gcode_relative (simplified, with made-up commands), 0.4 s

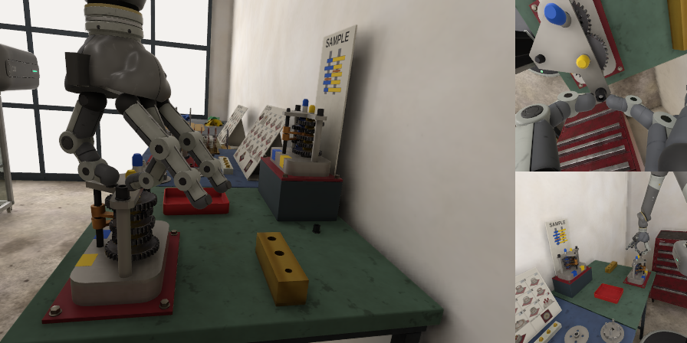R 342 -302 173, 1 -1 -100, 80 -60 2, 14, tips 0 -20 158, 30 123 158, 0 17 161, -30 123 158. Base. Camera 356 -711 300, 37 89 -25, 93 -37 8

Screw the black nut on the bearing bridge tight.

G91 G1 X0.1 Y0.4 Z-0.3 A-0.1 B0.1 C44.9 S12.3
M100 (thumb) 0.0 1.8 -0.1
M100 (middle) 0.0 -2.4 0.0
